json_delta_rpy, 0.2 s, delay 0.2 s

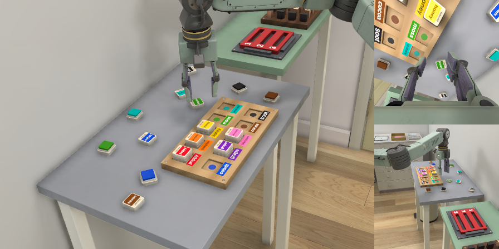R 688 -243 72, 1 -8 -100, 99 15 -1, 49. Camera 540 672 624, 17 -80 -57, -99 -15 -8

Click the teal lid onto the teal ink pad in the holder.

{"arm": {"position": {"x": 21.7, "y": -28.2, "z": -4.5}, "rotation": {"roll": -1.3, "pitch": -0.4, "yaw": 7.6}}}
